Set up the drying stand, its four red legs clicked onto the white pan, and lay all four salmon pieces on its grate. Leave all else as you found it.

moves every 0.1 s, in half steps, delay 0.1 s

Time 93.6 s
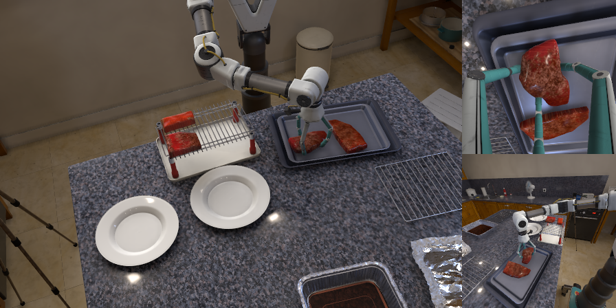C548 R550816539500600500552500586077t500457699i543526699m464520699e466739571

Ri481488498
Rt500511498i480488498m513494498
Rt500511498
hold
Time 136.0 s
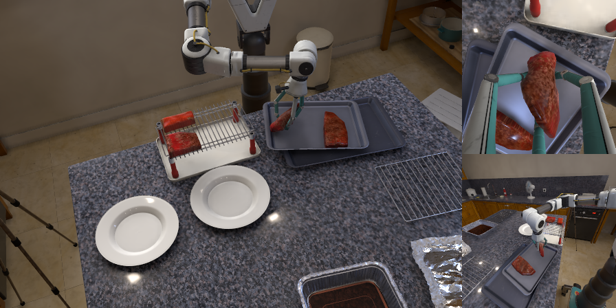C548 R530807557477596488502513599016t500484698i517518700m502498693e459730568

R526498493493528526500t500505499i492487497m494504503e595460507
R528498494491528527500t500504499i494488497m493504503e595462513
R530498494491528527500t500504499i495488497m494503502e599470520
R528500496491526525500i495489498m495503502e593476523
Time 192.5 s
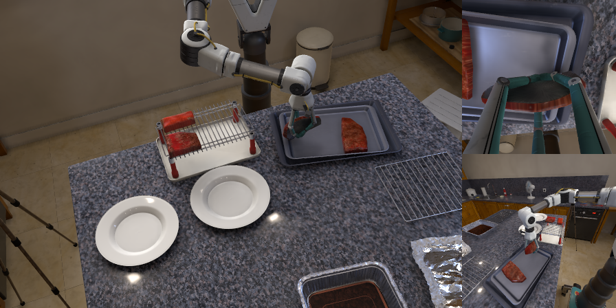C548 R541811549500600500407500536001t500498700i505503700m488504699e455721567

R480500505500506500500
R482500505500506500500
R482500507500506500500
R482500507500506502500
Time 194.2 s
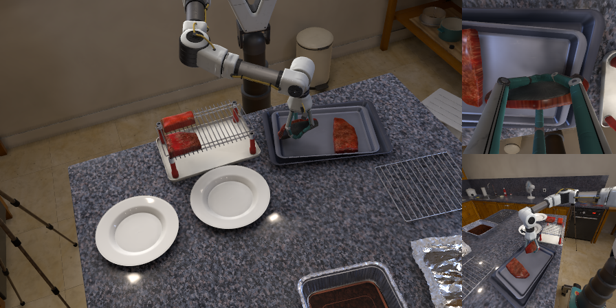C548 R541812548499600500409499543001t500500700i504506701m490507699e456722567

R535498490
R536498492
R536498492
R538498492500500498500
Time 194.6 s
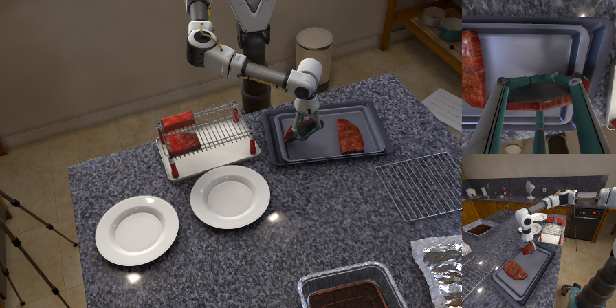C548 R546812545499600500409499542000t500500700i504506701m490508699e462723567

R538498492
R536498492
R530500492
R520498495
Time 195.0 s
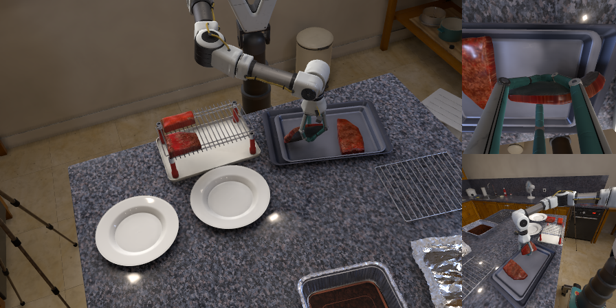C548 R553813543500600500409500542000t500500700i504506701m493506698e469724568

hold
hold
hold
hold
hold
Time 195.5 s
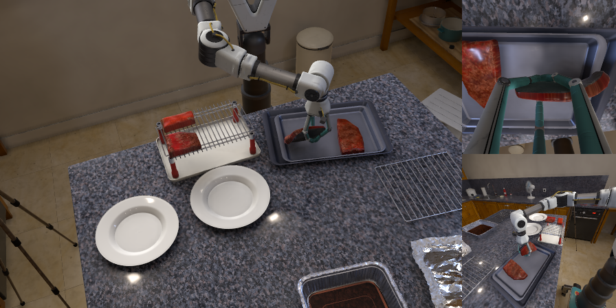C548 R555813542500600500409500542000t500500700i504506701m493505698e471724568

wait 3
R498504502500514500500t500517492i478483488m514491493
R494512504500528502500m515490493
R492516504500536502500t500518492i477483488
R494516506500540500500
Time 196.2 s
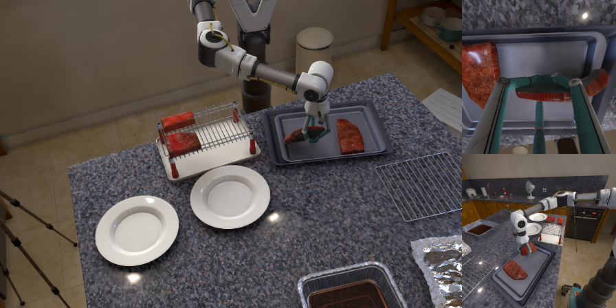C548 R554814542500600500413500549000t500500699i504506701m494505697e471725568

R496514504498540500500
R498512504498540500500
R498514504500540500500
R500516504500540500500
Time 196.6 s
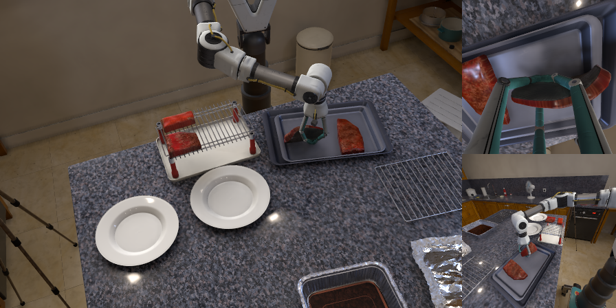C548 R554816543500600500429500570000t500500699i502506700m494505697e470726568

R500520502500540500500
R500522502500540502500
R500522502500542502500i480482489
R500522504502544502500
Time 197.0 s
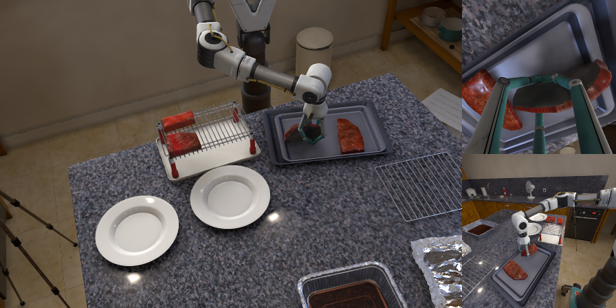C548 R554816542500600500448501585000t500500699i501507699m493505697e471726569

R500522504502546500500
R498520504500546500500
R500520504500546500500
R500520506500546502500
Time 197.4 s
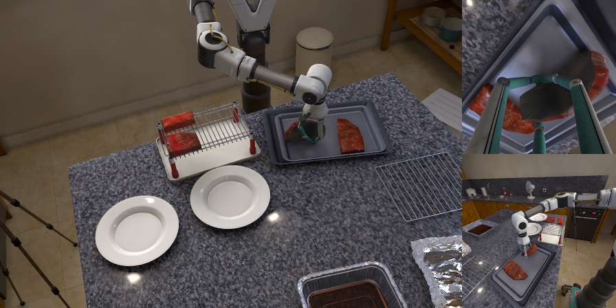C548 R554816542500600500470500595000t500501699i501507699m493505698e470726569

R500520504502546502500
R500520506502546502500
R500520506500546500500
R500520506500546500500t500517493
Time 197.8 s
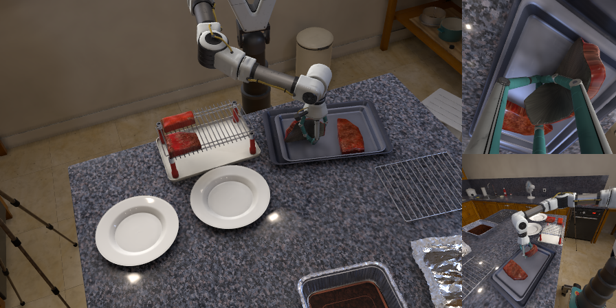C548 R553816542500600500501500600000t500501699i501507699m493505698e470727569

R500520506500546500500
R500520504502546502500
R500520504502546502500
R500520504502546502500
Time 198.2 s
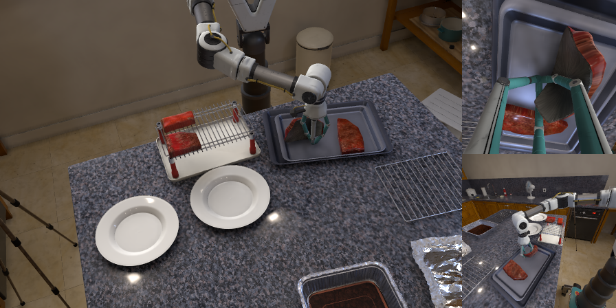C548 R553816542501600500525500597000t500501699i500508699m493504698e470727569

R500520506500546500500
R500520506500546500500
R500520504500546500500
R502520504500542502500i482481490
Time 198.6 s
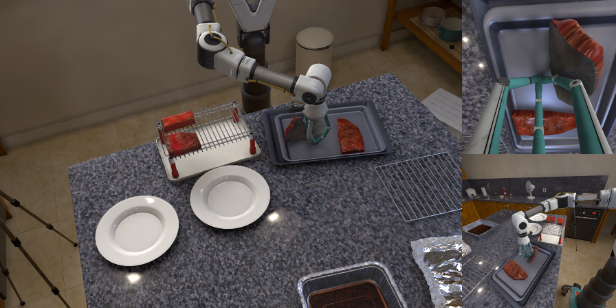C548 R553816543501600500554500584000t500501699i499508698m492503698e470727569

R502520504500530502500t500513493
hold
hold
hold
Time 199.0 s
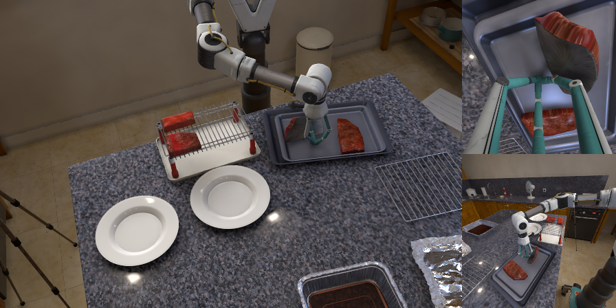C548 R554816543500600500567500574000t500500698i499507698m492502697e470727569

hold
hold
R500498502
R498476502t500514495i483484492m515494494
R498456500502498500500t500497500i499494498m502502499
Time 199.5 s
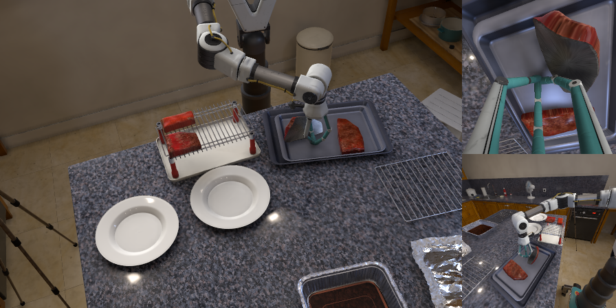C548 R553816543500600500567500574000t500499698i498507698m492502697e470727569

R498440502502494500500t500464503i530512503m476517503e492464494
R494448502504484500500t500453503i551524501m458528502
R490464499506472502500t500449500i549524501m459525502
R486478495510464501500m476514499
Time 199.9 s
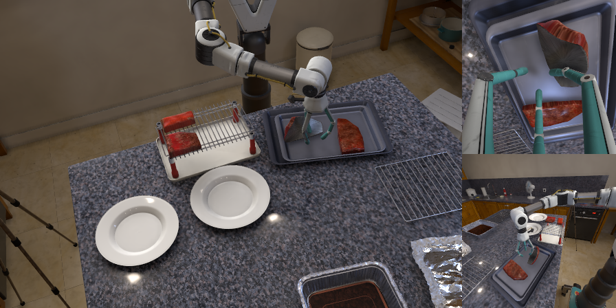C548 R553808543500600501563499578072t500459702i535523701m462522701e469722568

R484482495510460501500
R484484495512458499500
R484486495512458499500
R484486495512458499500i501500500
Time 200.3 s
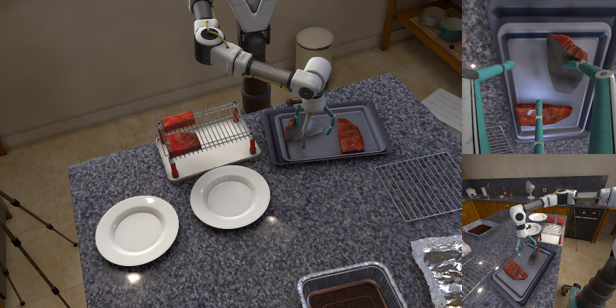C548 R550805542499600508542493590109t500439699i552531700m447531699e468721568

R484486495510458501500
R484484497510458501500
R484484497510458501500
R486486495510460501500
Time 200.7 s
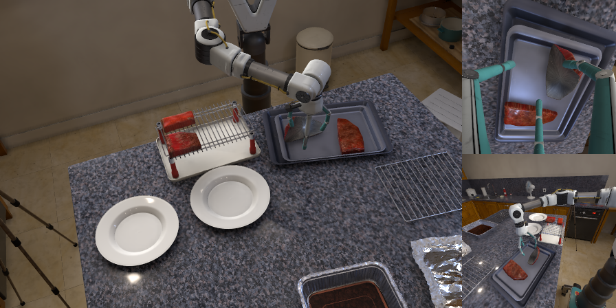C548 R546802541495599515515486598109t500439699i553530700m447531699e469721568

R488488497510464501500
R490490499508472500500
R494492500504480500500
R496494500
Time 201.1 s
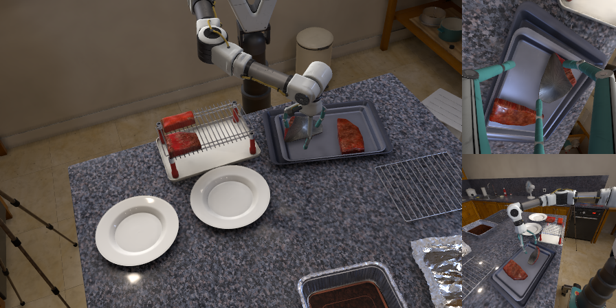C548 R543800540492598519496481598109t500439699i553530700m447531699e470721568

hold
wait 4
R502500504
hold
hold
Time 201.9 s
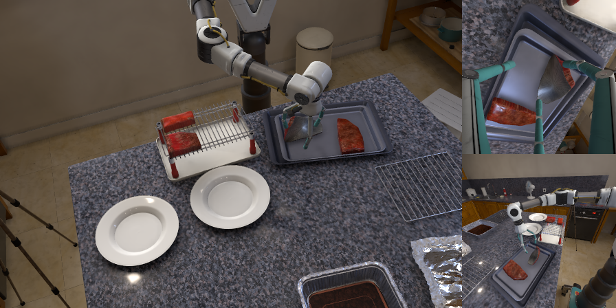C548 R543800540492598519495481598109t500439699i553530700m447531699e470720568

hold
R499480514492496496500
R497462524481494491500
R494448536469490486500
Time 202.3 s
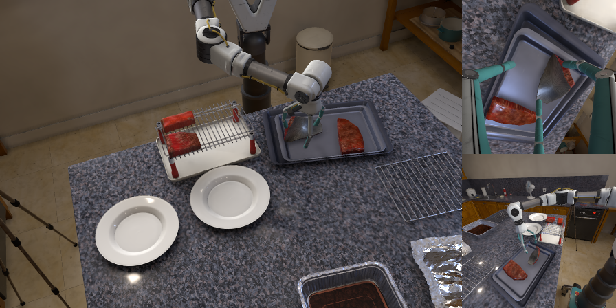C548 R543798541493599514492485599109t500439699i553530700m447531699e466719567

R491448547463490484500
R491462557459490486500
R490480565459492490500
R492494569459492492500
